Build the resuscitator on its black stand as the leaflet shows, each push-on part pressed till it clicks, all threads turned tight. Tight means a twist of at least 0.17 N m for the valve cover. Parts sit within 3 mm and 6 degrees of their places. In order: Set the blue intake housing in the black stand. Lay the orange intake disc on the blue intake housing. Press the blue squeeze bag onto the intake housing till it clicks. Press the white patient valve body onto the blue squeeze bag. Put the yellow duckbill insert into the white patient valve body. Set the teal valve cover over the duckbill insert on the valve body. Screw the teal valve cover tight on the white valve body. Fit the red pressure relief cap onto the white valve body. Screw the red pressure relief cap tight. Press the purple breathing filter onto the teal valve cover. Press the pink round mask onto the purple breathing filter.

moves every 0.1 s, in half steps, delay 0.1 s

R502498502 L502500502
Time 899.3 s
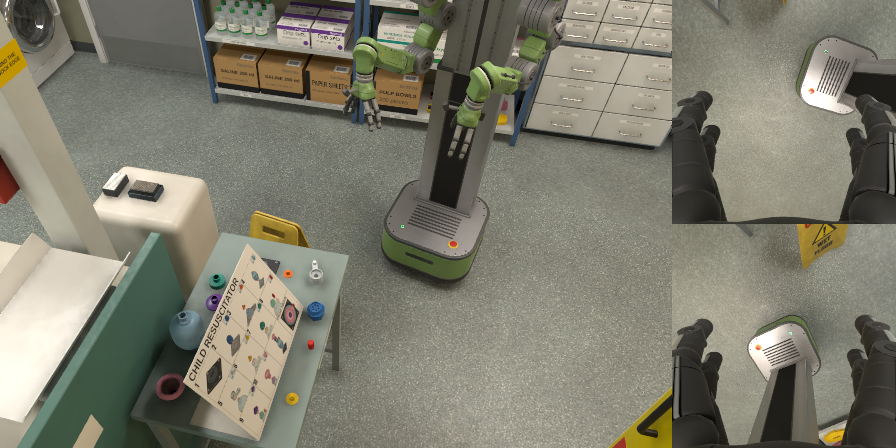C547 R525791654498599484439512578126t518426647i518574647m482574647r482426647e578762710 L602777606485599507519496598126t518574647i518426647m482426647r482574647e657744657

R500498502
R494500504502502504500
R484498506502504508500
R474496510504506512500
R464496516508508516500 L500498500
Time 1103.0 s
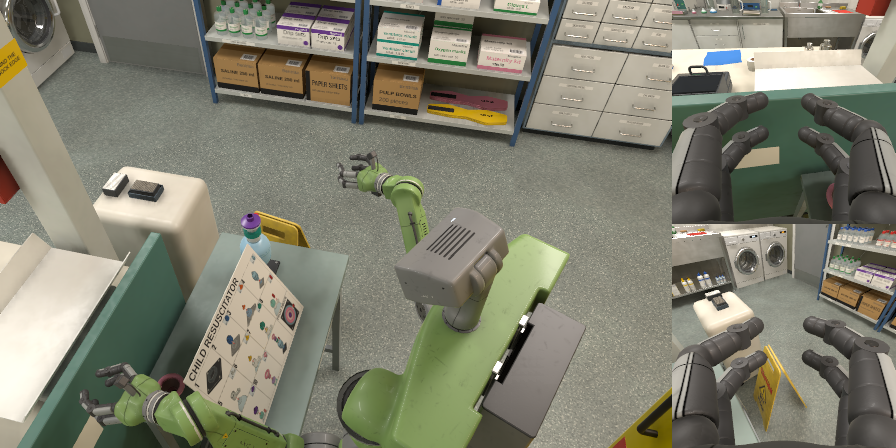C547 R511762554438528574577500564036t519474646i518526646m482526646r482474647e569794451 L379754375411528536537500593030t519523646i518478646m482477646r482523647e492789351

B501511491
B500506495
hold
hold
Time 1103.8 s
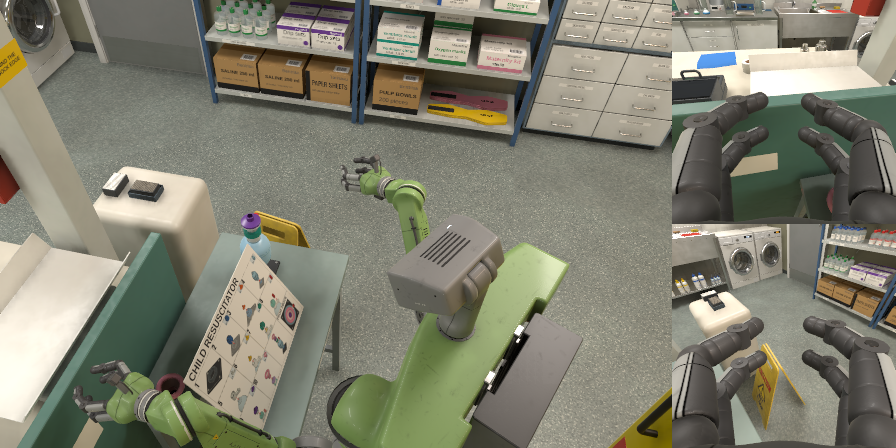C547 R513763553440528575578500562036t519474646i518526646m482526646r482474647e568794449 L377754377412527538539500592030t519523646i518478646m482477646r482523647e489789350

Re500500502 L538480508500512498500t500508500i500492500m500493500r500508500e498504498
L540472509498522496500t500513500i500487500m500487500r500513500e482494492
L530472506496532494500t500516500i500483500m500483500r500517500e464480486
L520474506496538492500t500517500i500481500m500481500r500518500e454472481
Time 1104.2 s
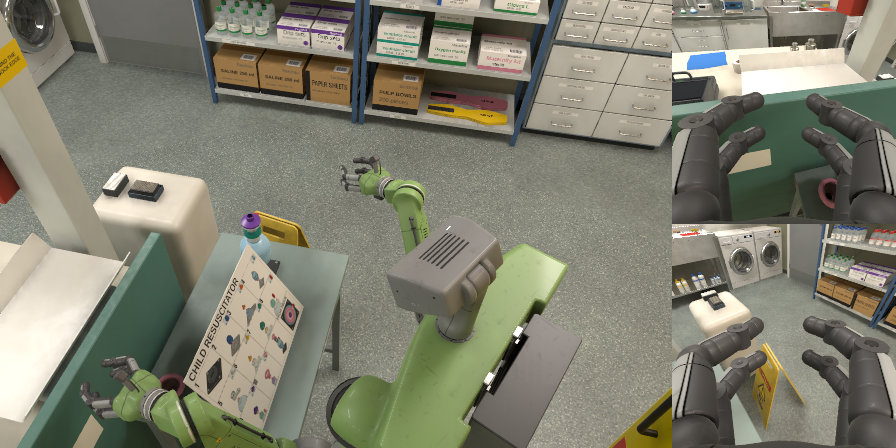C547 R513763553440528575578500562036t519474646i518526646m482526646r482474647e568794449 L384750379417529548550500587047t518532647i518469647m482469646r482531647e486788348

L512478506494538492500t500518500i500481500m500481500r500519500e446472479
L508482508494538494500t500514500i500484500m500485500r500515500e444472481
L506484512494536494500t500509500e444472483
L506490516494536494500
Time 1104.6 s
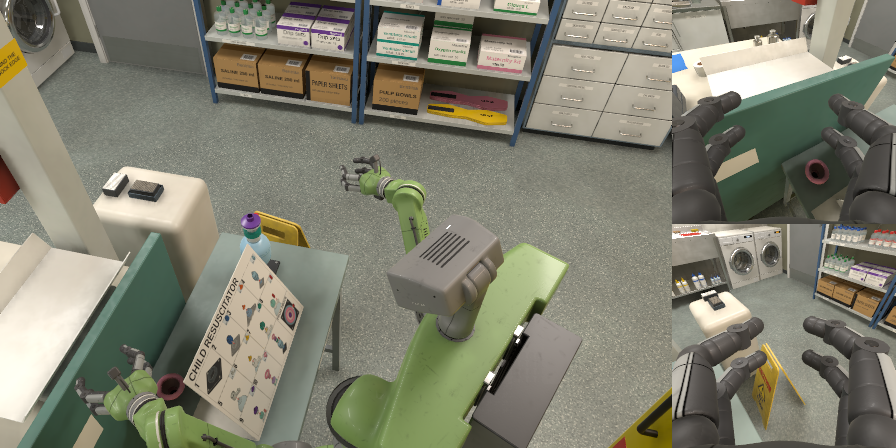C547 R512763552440528575578500563036t519474646i518526646m482526646r482474647e568794448 L386746381435536567572500570088t519552647i518448647m482448647r482552647e475782344

L504498520494538496500
L504504522494538496500
L502508524494536496500
L502514526492536496500
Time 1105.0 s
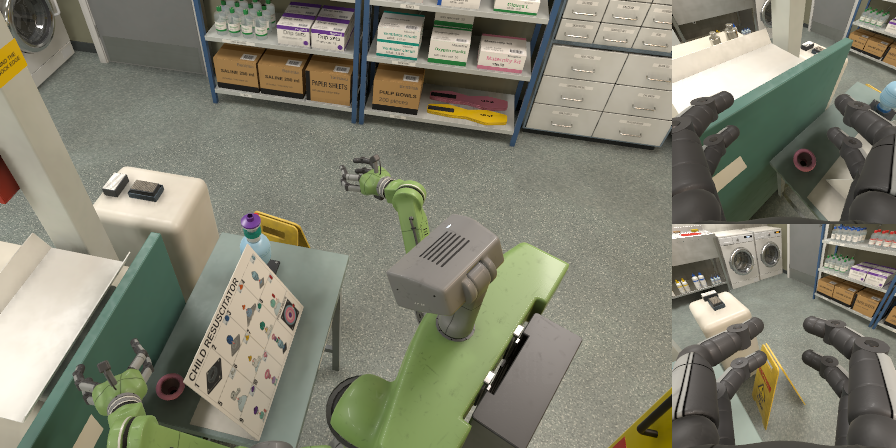C547 R512763552440528575578500562036t519474646i518526646m482526646r482474647e568794448 L387746386456541580588500548093t519554647i518445647m482446646r482554647e467775342

L502518528492536496500
L502524530492536498500
L504528532492536498500
L504532532492536500500
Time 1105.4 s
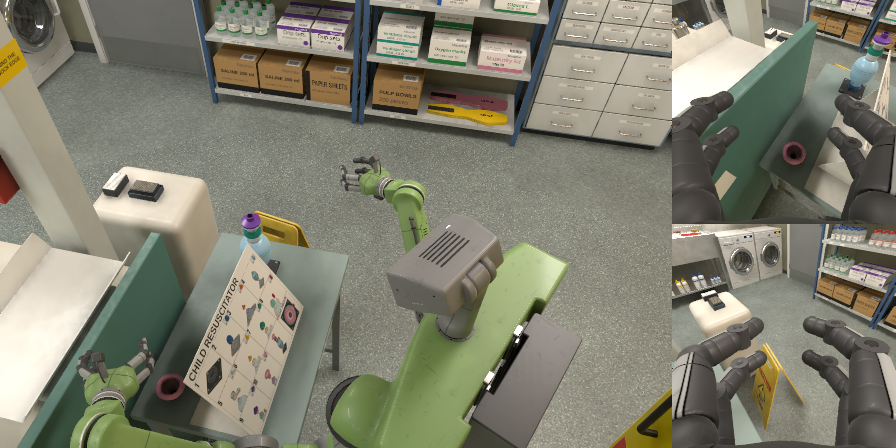C547 R512763552440528575578500562036t519474646i518526646m482526646r482474647e568794448 L388751393480547586597500523093t519554647i518445647m482446646r482554647e460769344

L504536534492536500500
L506546538490536500500
L507556542490534500500
L509572546492532500500
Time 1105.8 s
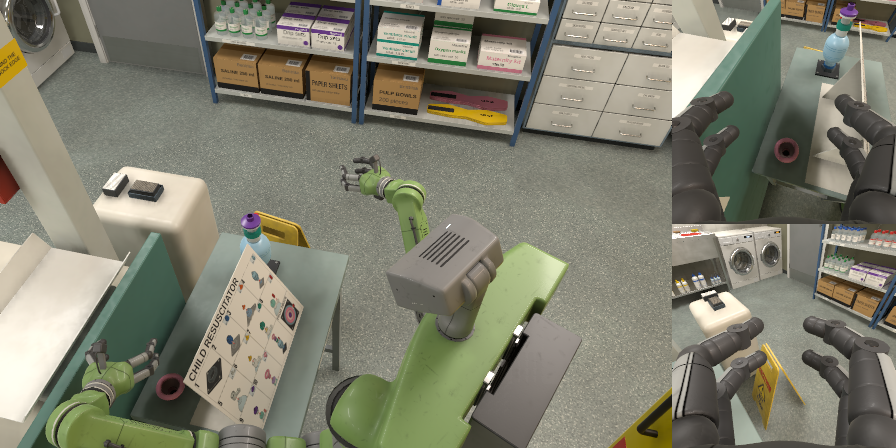C547 R512763552440528575578500562036t519474646i518526646m482526646r482474647e568794448 L389761401504553585600500496093t519554647i518445647m482446646r482554647e454764348

L509586546492528502500
L509594540492520502500
L510598532494510502500
L510594520
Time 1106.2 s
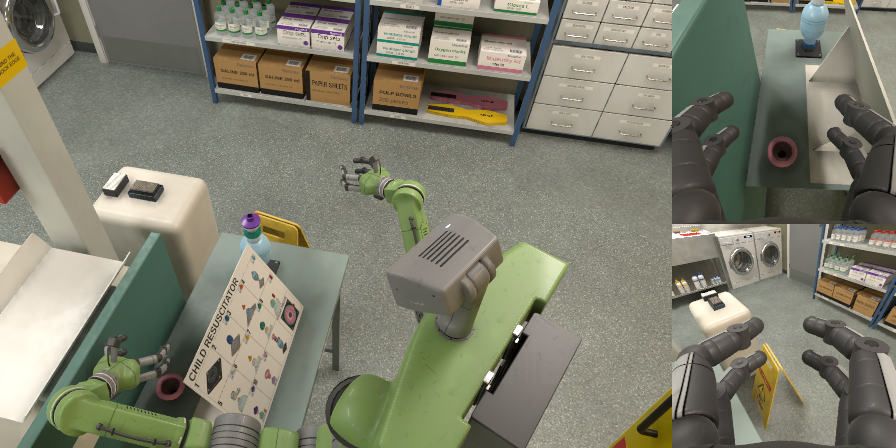C547 R512763553440528575578500562036t519474646i518526646m482526646r482474647e568794448 L391780410519557580597500478093t519554647i518445647m482446646r482554647e452771354

L506586510
L500574502
L496564498500498500500
L496550496
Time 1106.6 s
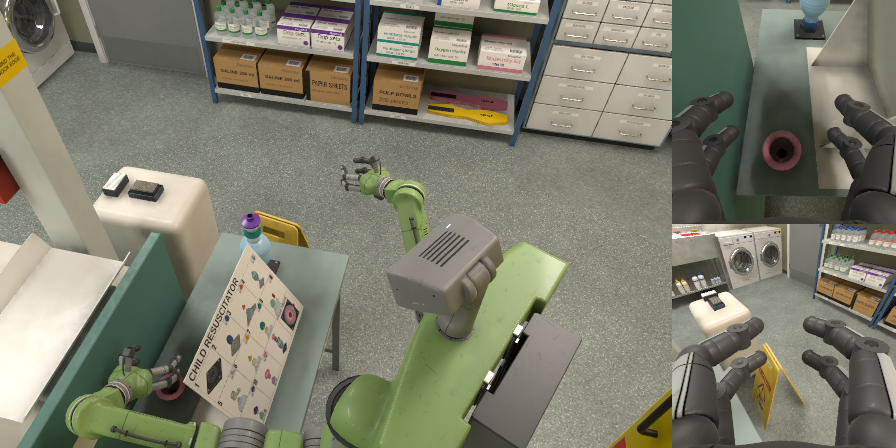C547 R513763552440528575578500562036t519474646i518526646m482526646r482474647e568794448 L391798412519558580597500477093t519554647i518445647m482446646r482554647e454780354

L496536496
L498518498
hold
hold
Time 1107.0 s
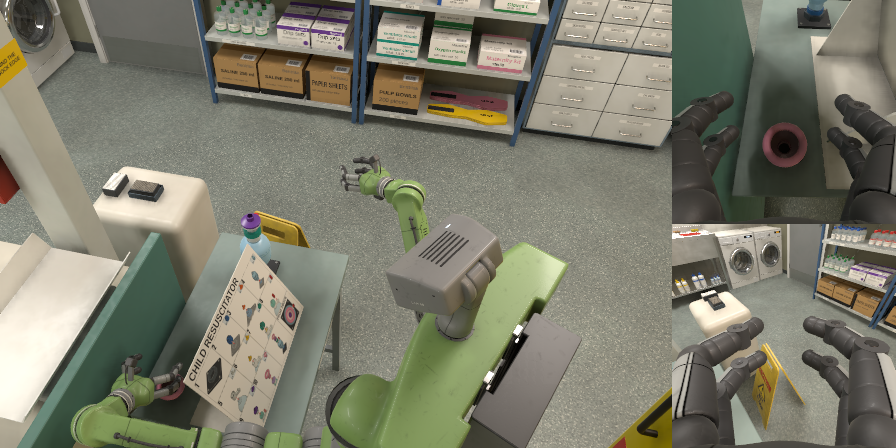C547 R512763552440528575578500562036t519474646i518526646m482526646r482474647e568794448 L390804412518558580598500478093t519554647i518445647m482446646r482554647e454782354

hold
hold
L506524502
L508550502
L508560504
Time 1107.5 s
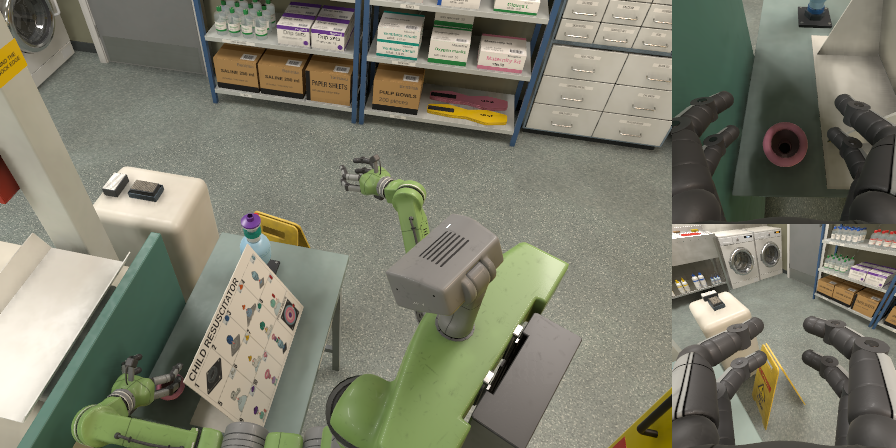C547 R513763552440528575578500562036t519474646i518526646m482526646r482474647e568794448 L391808412518558580598499478093t519554647i518445647m482446646r482554647e455785354

L506556506
L508550506
L506542506
Re500498502 L504534506e502522504
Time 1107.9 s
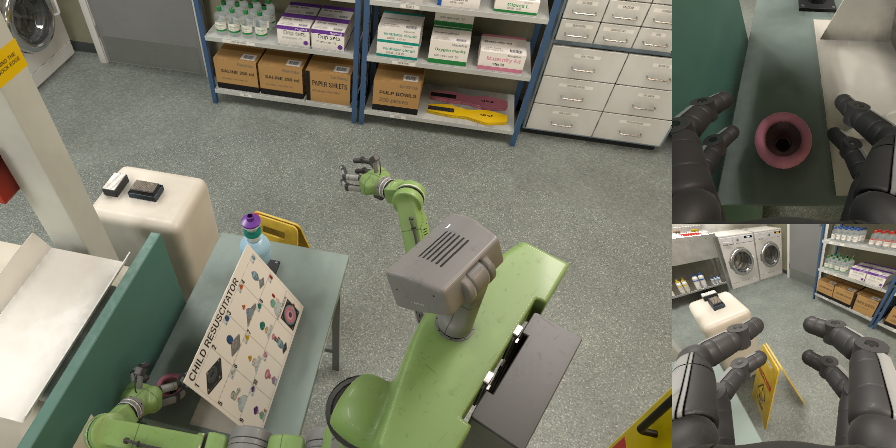C547 R512763552440528575578500562036t519474646i518526646m482526646r482474647e568794448 L392820413518558580598500478093t519554647i518445647m482446646r482554647e457790355

L504526506
L504520504
L502512502t500494500i500502500m500503500r500498500
L502506502t500488500i500508500m500509500r500493500
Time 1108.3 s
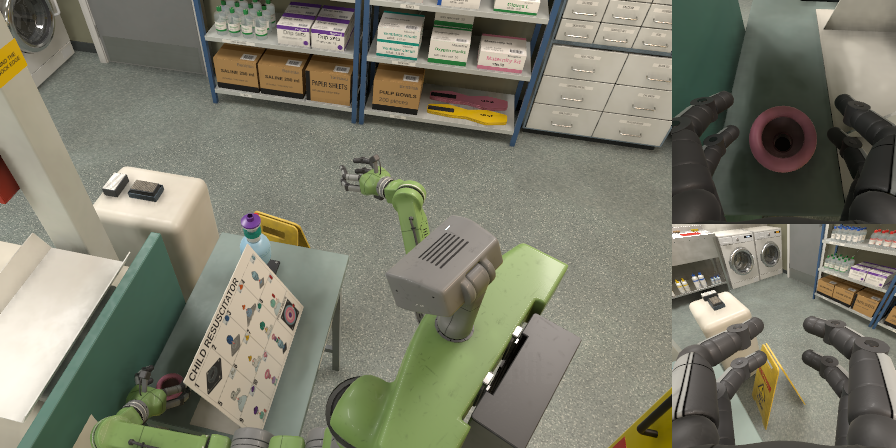C547 R512763552440528575578500562036t519474646i518526646m482526646r482474647e568794448 L392826414518558580598500478093t519554647i518445647m482446646r482554647e457792355

L502502500t500486500i500511500m500512500r500489500
Lt500491500i500512500m500512500r500489500
Li500512500m500512500r500489500
Li500511500m500505500r500489500
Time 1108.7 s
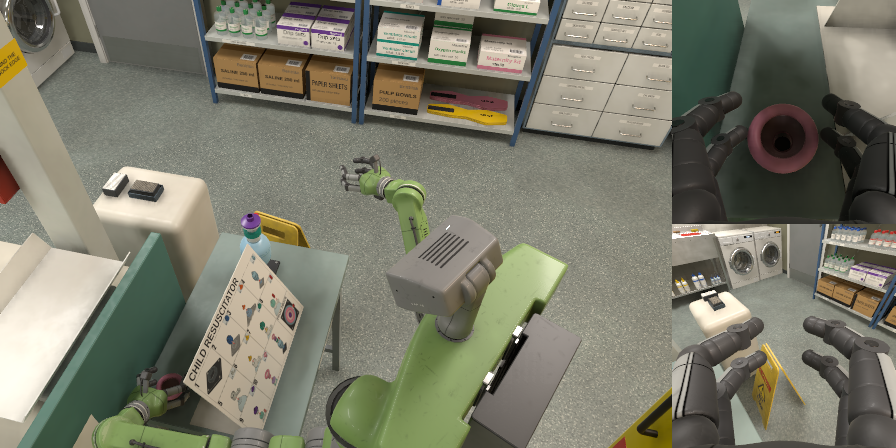C547 R512763552440528575578500562036t519474646i518526646m482526646r482474647e568794448 L392826415518558580598500478069t519541647i518456647m482458646r482544647e457793355

Lt500497500i500505500m500499500r500501500
Lt500496500i500505500m500499500r500501500
Lt500495500
Lt500499500i500502500m500502500r500498500
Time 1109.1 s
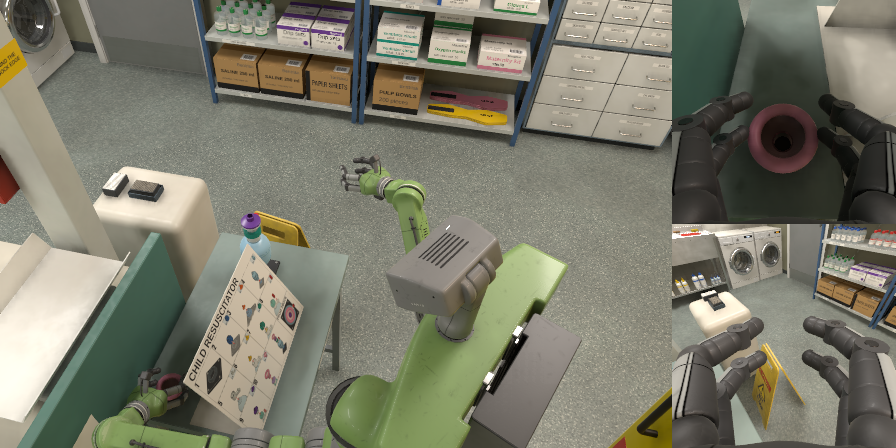C547 R512763552440528575578500562036t519474646i518526646m482526646r482474647e568794448 L392826414518558580598500478057t519538647i518464647m482457647r482543647e457793355

Lt500497499i500506499m500507500r500492499
Lt500494499i500511498m500513499r500487499
Lt500492498i500513497m500515498r500485498
Lt500494499i500509498
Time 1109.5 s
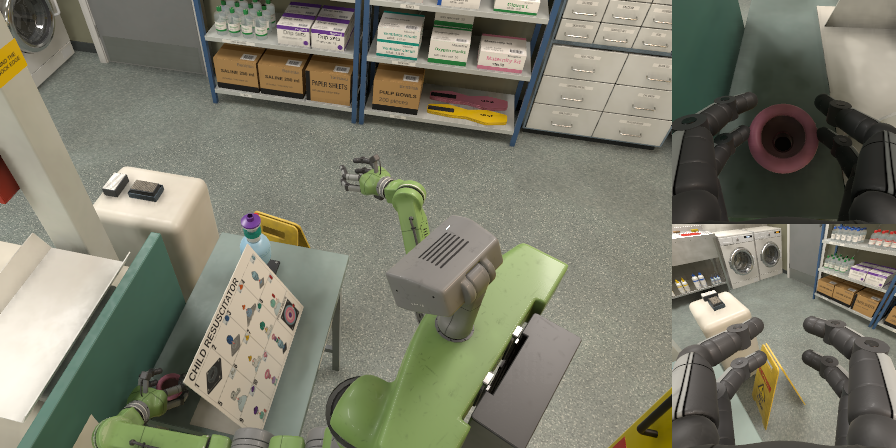C547 R512763552440528575578500562036t519474646i518526646m482526646r482474647e568794448 L392826414518558580598500478045t518533646i518472646m482459647r482541647e457793355

L502496500
L502486500t500505501i500489502m500508500r500492500
L502472500m500509500r500490500
L502450500t500505501m500511500r500489500
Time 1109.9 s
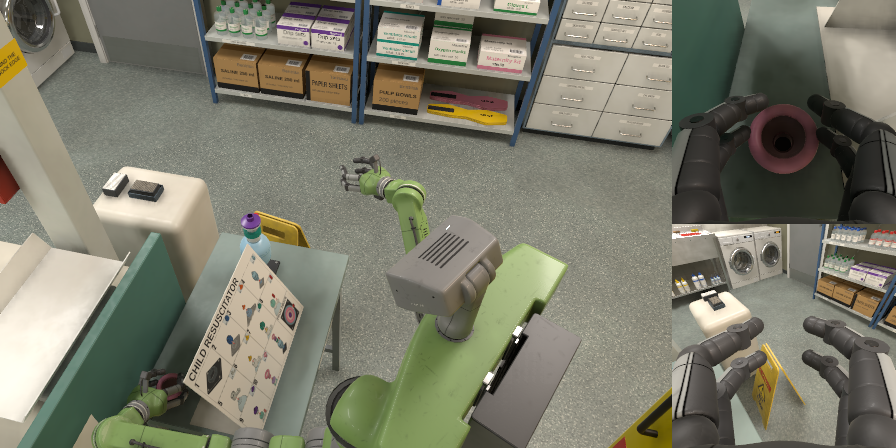C547 R512763552440528575578500562036t519474646i518526646m482526646r482474647e568794448 L392825415518558580598500478041t518531646i518474645m482459647r482541647e457792355

L502438498m500512500r500487500
L502454498m500514499r500486499
L502482500m500515498r500485498
L502496500m500517498r500484498
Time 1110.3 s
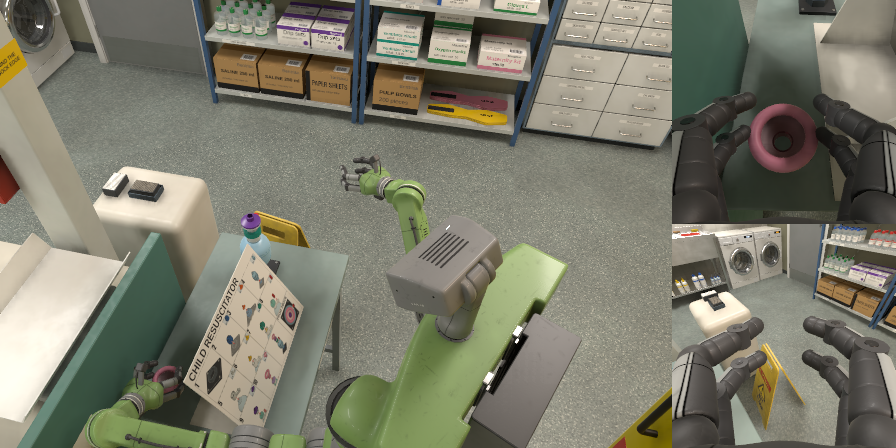C547 R513763552440528575578500562036t519474646i518526646m482526646r482474647e568794448 L392815414518558580598500478052t518534646i518467646m482459647r482540648e457788355

Lm500518497r500483497
L500494500500500502500m500519497r500482497
L498478512m500520496r500481496
L496456526500498500500m500521496r500480496
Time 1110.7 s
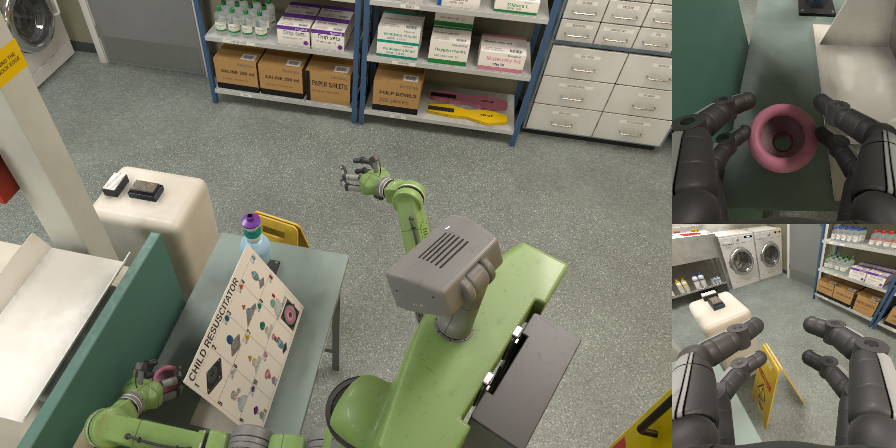C547 R512763552440528575578500562036t519474646i518526646m482526646r482474647e568794448 L392814415518558580598500478052t518534646i518467646m482459647r482540647e456788356

L500434538500496500500m500522496r500479496
L509420548500494500500m500523495r500478495
L519414556500492500500m500524495r500476495
L525414560500492500500m500525495r500475495
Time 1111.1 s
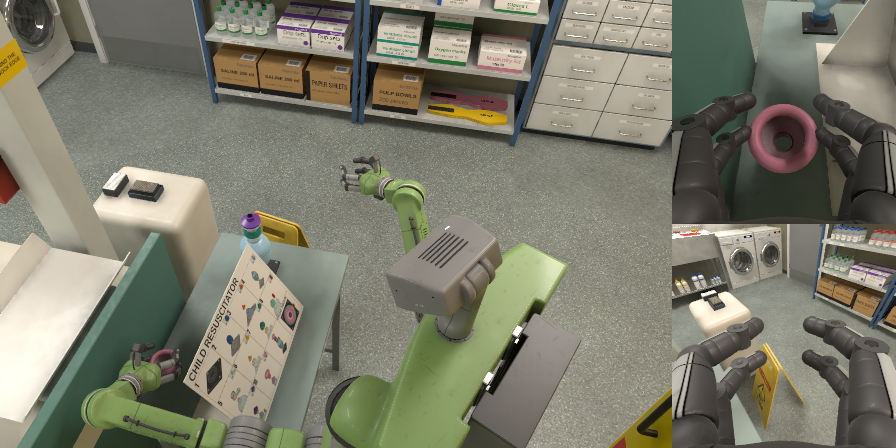C547 R512763553440528575578500562036t519474646i518526646m482526646r482474647e568794448 L392800424515558580598500481052t518534646i518467646m482460647r482540647e456782360

L529416564500492500500m500526494
L533420568500492500500m500527494r500473494
Re500498502 L537426572502490500500m500528494r500472494e510486536
L539430575502490500500m500529493r500471493e512488538
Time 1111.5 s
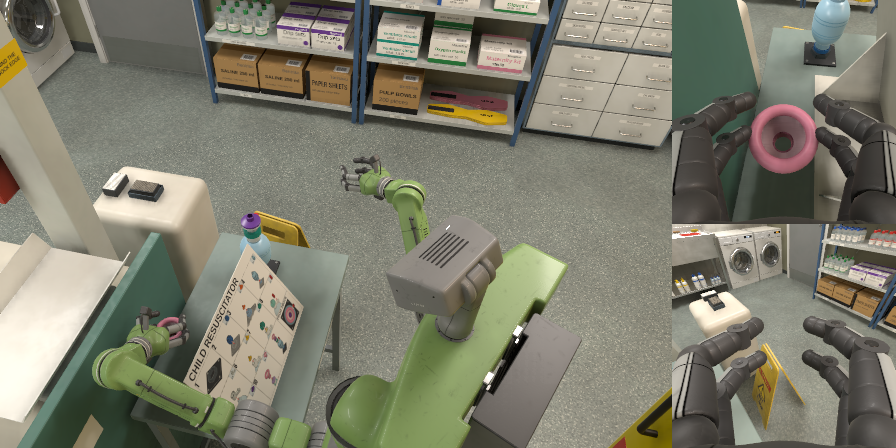C547 R513763553440528575578500562036t519474646i518526646m482526646r482474647e568793448 L398783438510559580599500488052t518534646i518467646m482460647r482540647e459778367

L541434579502490500500m500530493r500470493e511484542
L541438579500490500500m500531492r500469492e515478544
L545444581500490500500m500532492r500468492e515480546
Re500498502 L547446583502490500500m500533492r500467492e515482548
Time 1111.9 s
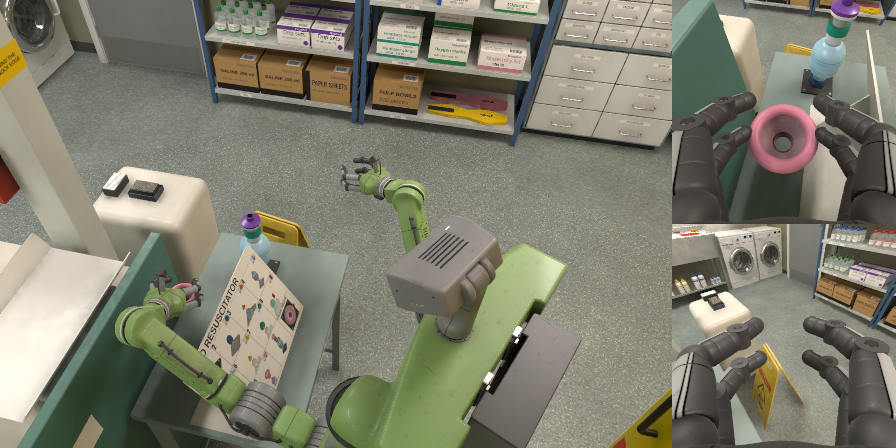C547 R513763553440528575578500562036t519474646i518526646m482526646r482474647e568793448 L406770456504558581600500495052t518534646i518467646m482460647r482540647e462773376

L547452585502490500500m500534491r500466491
L549454587502488500500m500535491r500465491
L549458587500488500500m500536490
L551460587500490500500m500537490r500463490
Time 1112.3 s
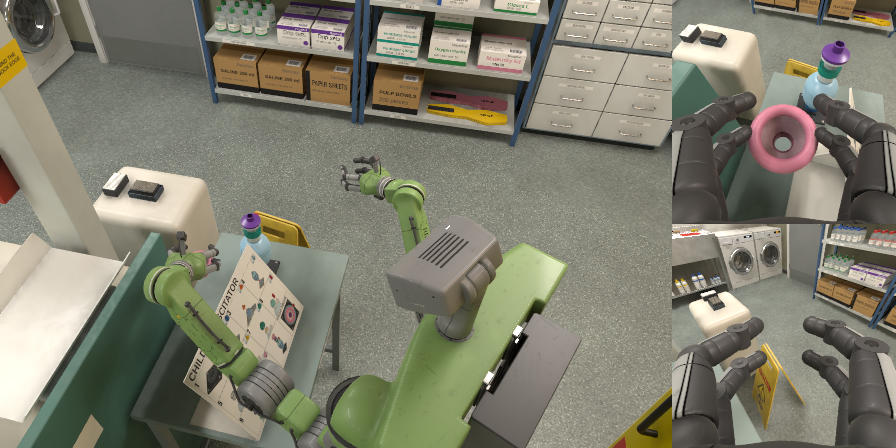C547 R513763553440528575578500562036t519474646i518526646m482526646r482474647e568793448 L415760475498558581600499503052t518534646i518467646m482460647r482540647e466769387

L551464589502490500500m500538489
L551470591502488502500m500539489r500462489
L553472589500488502500m500539488r500461488
L553476587500490500500m500540488r500460488
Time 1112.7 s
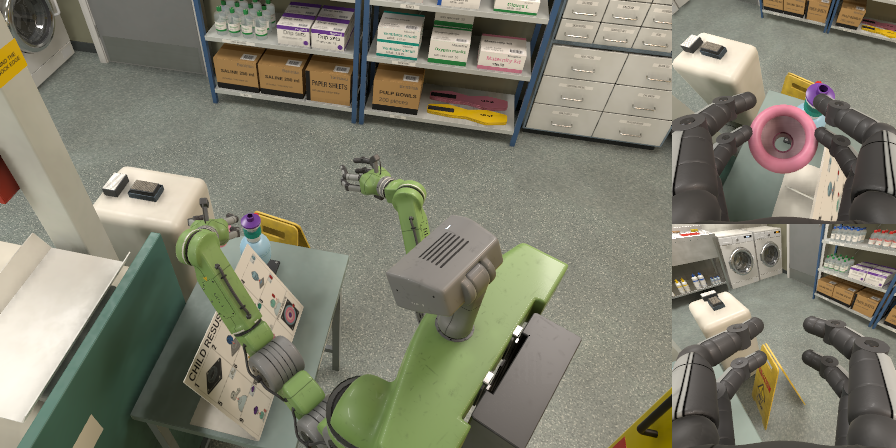C547 R513763553440528575578500562036t519474646i518526646m482526646r482474647e568793448 L426753494491558581599500511052t518534646i518467646m482460647r482540647e472763399

L551480583502490500500m500541487r500459487
L545490575502490500500m500542486r500458487
L537502560502492500500
L531514546502494500500m500543486r500457486
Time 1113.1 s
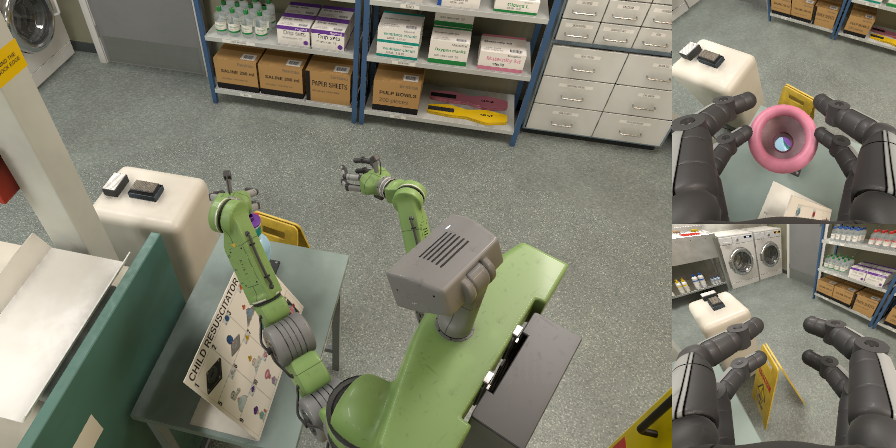C547 R513763553440528575578500562036t519474646i518526646m482526646r482474647e568793448 L436750512486558580598499518052t518534646i518467646m482461647r482539647e478757409

L522524530500494500500
L510526514
L504518504
hold
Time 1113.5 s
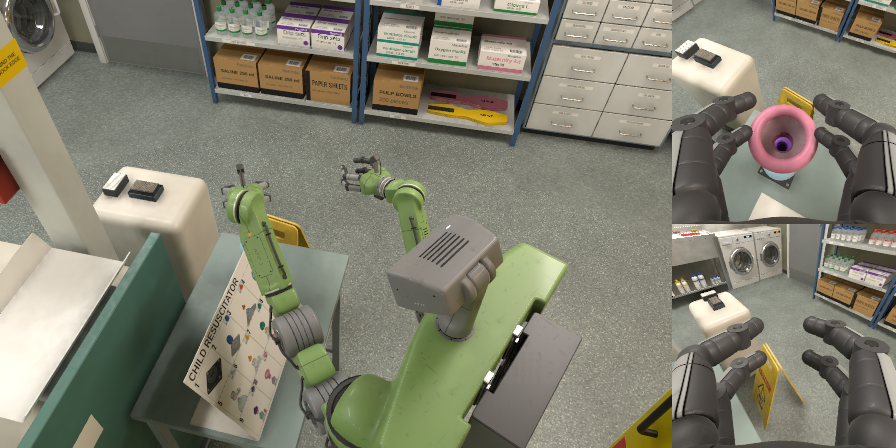C547 R513763553440528575578500562036t519474646i518526646m482526646r482474647e568793448 L439755519484558580598499521052t518534646i518467646m482461647r482539647e481759411

hold
hold
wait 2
L500498494
hold
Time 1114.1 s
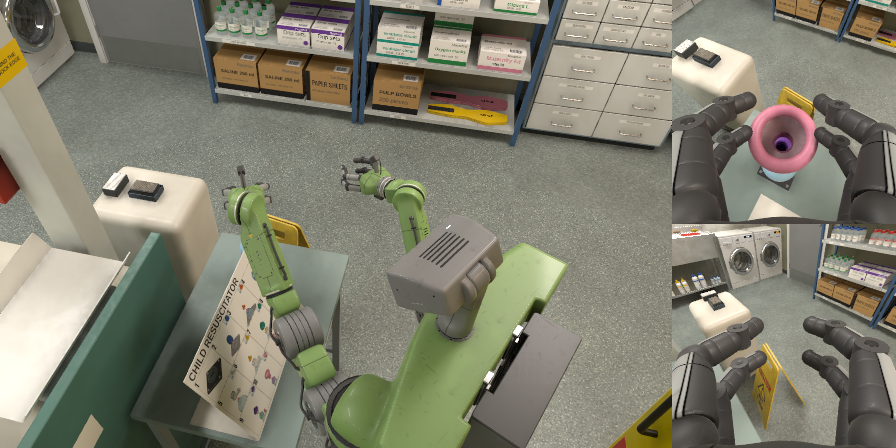C547 R513763553440528575578500562036t519474646i518526646m482526646r482474647e568793448 L439755519484558580598499521052t518534646i518467646m482461647r482539647e481759411

hold
hold
L500504498502500502500
L498512498
L498516498500500502500
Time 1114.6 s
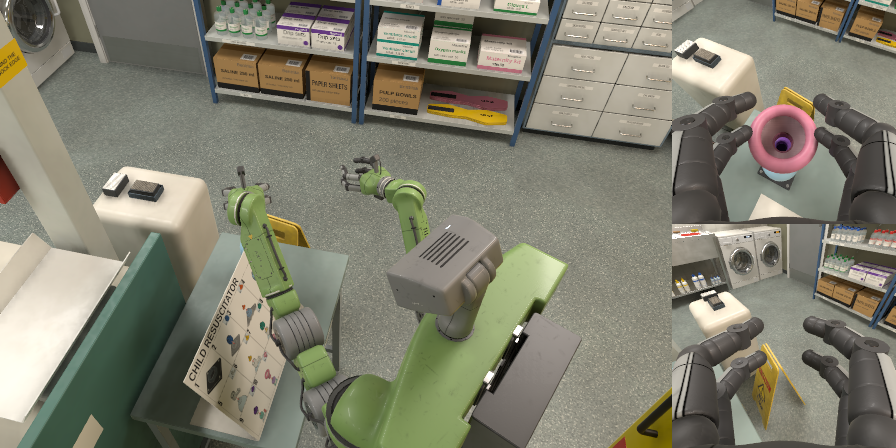C547 R513763553440528575578500562036t519474646i518526646m482526646r482474647e568793448 L439756518483557580598500521052t518534646i518467646m482461647r482539647e481761410

L500516496
L502514496
L502512496
L500510498
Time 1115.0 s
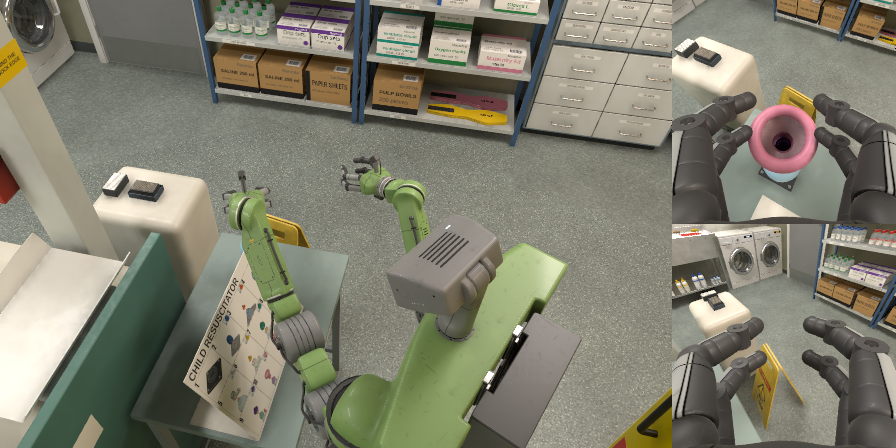C547 R513763553440528575578500562036t519474646i518526646m482526646r482474647e568793448 L439759518483558580598500521052t518534646i518467646m482461647r482539647e482763410

L500512498
L500512496
L500510496
hold
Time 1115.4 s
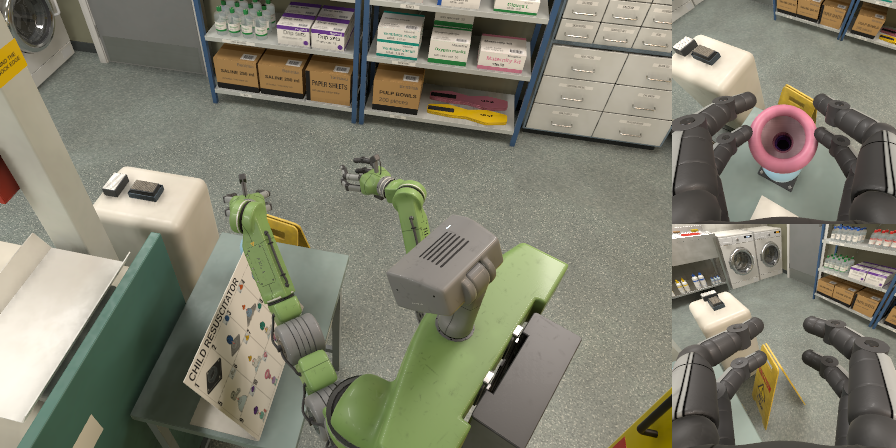C547 R513763553440528575578500562036t519474646i518526646m482526646r482474647e568793448 L439762519483557580598500521052t518534646i518467646m482461647r482539647e482765409

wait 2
L500506498
hold
L500508496
hold
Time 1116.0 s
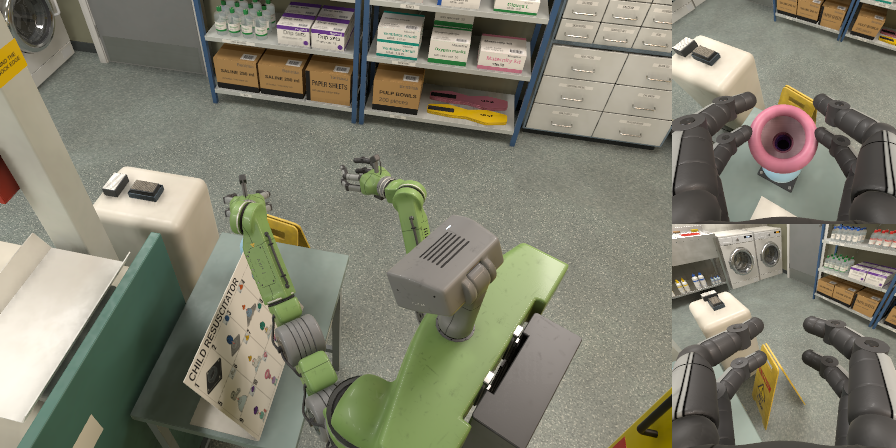C547 R513763553440528575578500562036t519474646i518526646m482526646r482474647e568793448 L439762518483557580598500521052t518534646i518467646m482460647r482539647e482765409

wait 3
L500508498
L500512498
L500518498
L500526498
L498532498
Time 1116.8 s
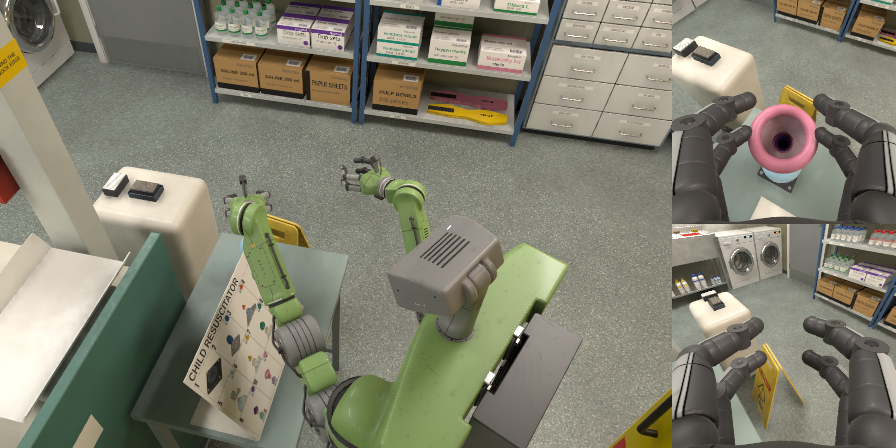C547 R513763553440528575578500562036t519474646i518526646m482526646r482474647e568793448 L439762518483557581598500521052t518534646i518467646m482460647r482540647e482766409

L498538500
L498544502
L496544502
L496544502
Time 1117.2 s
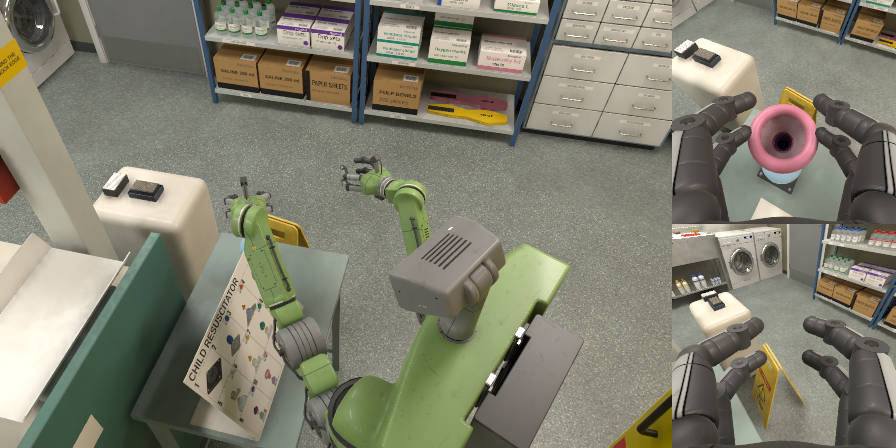C547 R513762552440528575578500562036t519474646i518526646m482526646r482474647e568793448 L440762518482555581598501521052t518534646i518467646m482460647r482540647e482767409

hold
hold
L496530502
L496518502
L496506502
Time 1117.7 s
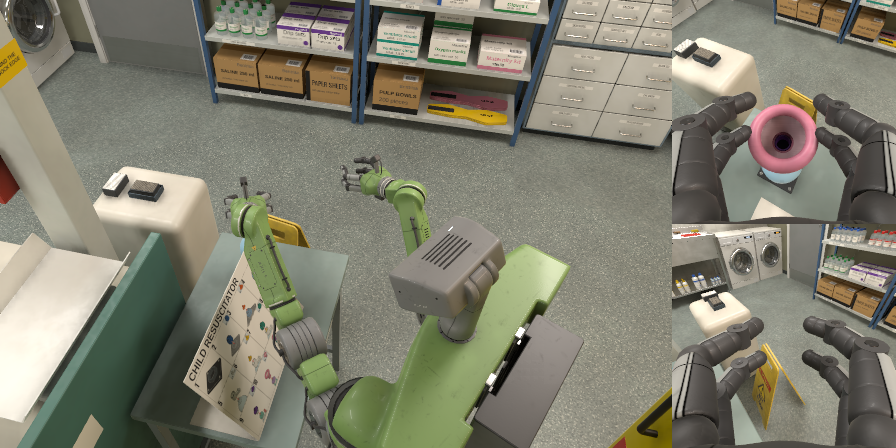C547 R513763552440528575578500562036t519474646i518526646m482526646r482474647e568793448 L439762518482556581598500521052t518534646i518467646m482460647r482540647e482766409

L498496500
L500488498
L502482496
L502482496
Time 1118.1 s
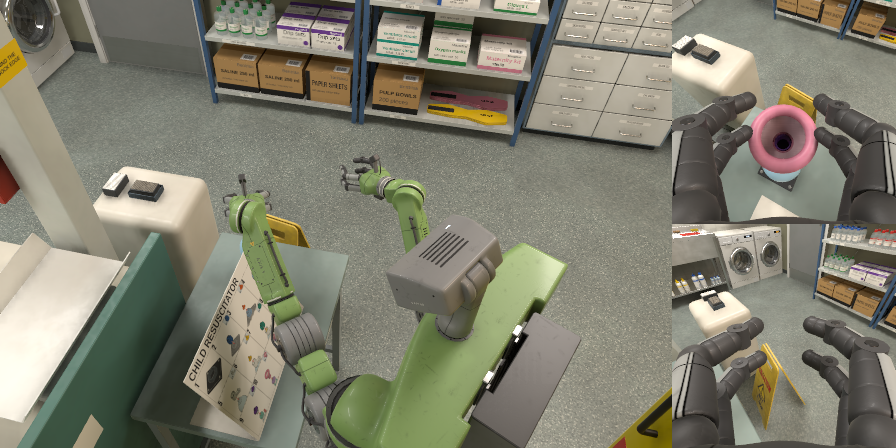C547 R512763553440528575578500562036t519474646i518526646m482526646r482474647e568793448 L439761519483558580598500521052t518534646i518467646m482461647r482539647e482764410

hold
hold
hold
L500502496t500505500i500495500m500539488r500461488
L500508496t500510500i500489500m500533491r500467491
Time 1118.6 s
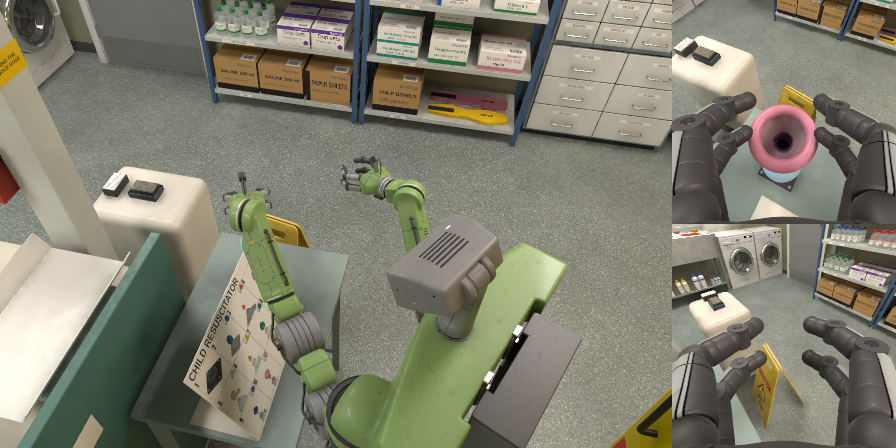C547 R513763553440528575578500562036t519474646i518526646m482526646r482474647e568793448 L439760519483558580598500521052t518534646i518466646m482461647r482539647e482763410

L500506496t500515500i500484500m500527494r500473494
L502502496t500513500i500486500m500525495r500475495
Lm500523495r500477496
Lm500521496r500479496
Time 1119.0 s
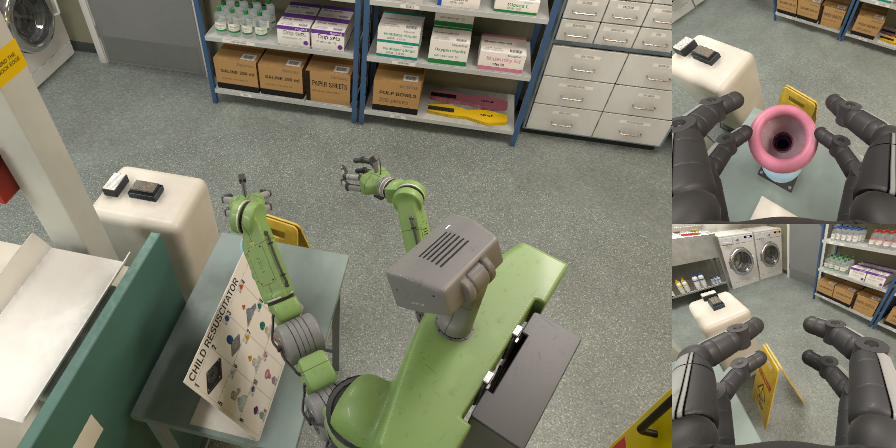C547 R513763553440528575578500562036t519474646i518526646m482526646r482474647e568793448 L439762519483558580598500521082t519549646i518451647m482460647r482540647e482764409

Lm500519497r500481497
L500498496m500517497r500484497
Lm500515498r500486498
Lm500513498r500488498
Lm500510498r500489499
Lm500508498r500491499
Lm500506499r500493499
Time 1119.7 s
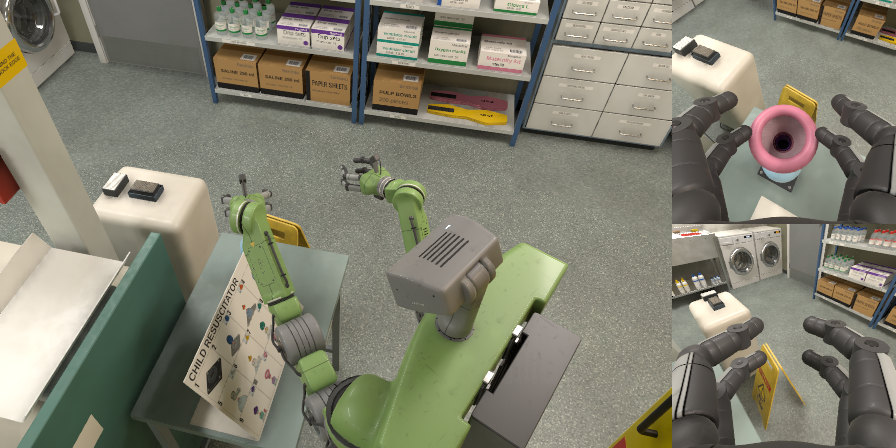C547 R513763553440528575578500562036t519474646i518526646m482526646r482474647e568793448 L439762519483558580598500521086t519551646i518449646m482460647r482541647e482764409

Lm500505499r500495499
Lm500503500r500497500
Lm500501500r500499500
Lm500499500r500501500
Lm500497500r500503500
Lm500495500r500504500
Lm500493500r500507500
Lm500493500r500507500
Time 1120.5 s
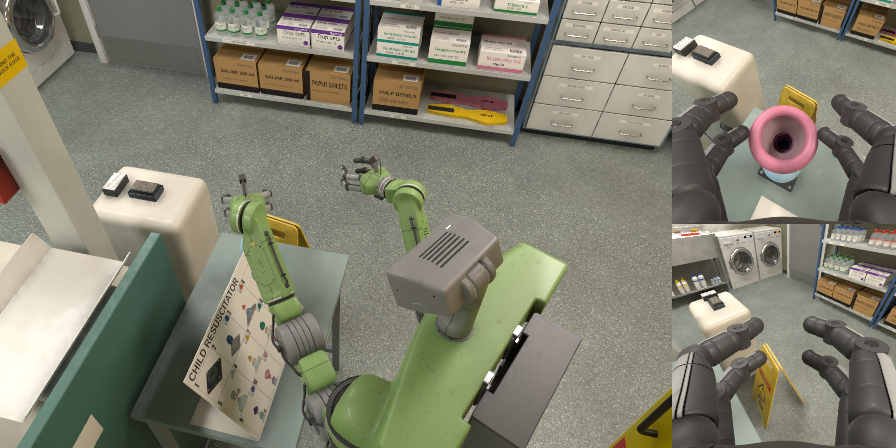C547 R513763553440528575578500562036t519474646i518526646m482526646r482474647e568793448 L439762519483558580598500521086t519551646i518449646m482455646r482545647e482764409

Lm500494500r500506500
hold
hold
hold
L500486496
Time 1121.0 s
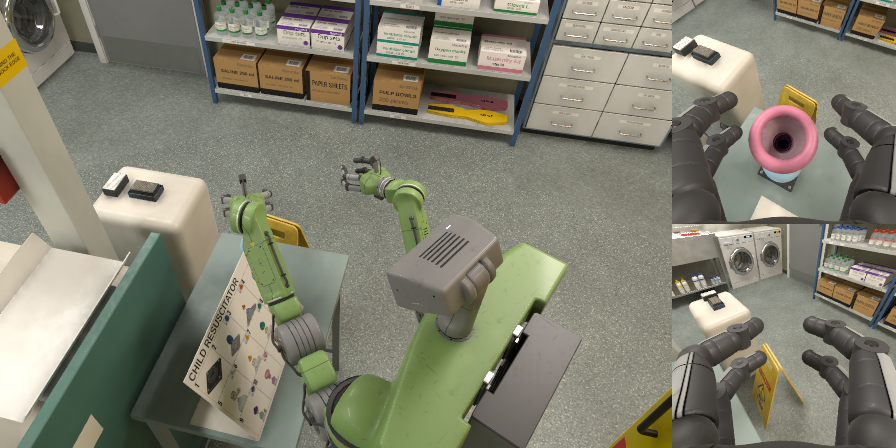C547 R513763553440528575578500562036t519474646i518526646m482526646r482474647e568793448 L439762519483558580598500521086t519551646i518449646m482449647r482551647e482764409

L500472496
L500462496
L502460492t500501500i500498500m500498500r500502500
L504454474t500507500i500493500m500493500r500508500
